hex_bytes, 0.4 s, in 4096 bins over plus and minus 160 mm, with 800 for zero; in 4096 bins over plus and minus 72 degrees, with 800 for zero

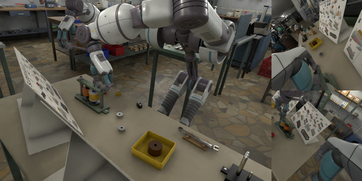R -397 312 1145, 0 100 0, -37 0 -93, 44, tips 21 26 153, 30 90 155, 6 90 154. L -129 401 751, 0 100 0, -74 0 68, 5, tips 25 -40 133, 27 -77 135, 8 -55 92. Base. Camera 514, 3 47 88, 100 -7 0

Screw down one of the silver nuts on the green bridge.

800800800800800800A0D8008008008008008008008008007F28147FA7FA7FB61CF4C800800800800800800800800800800800800
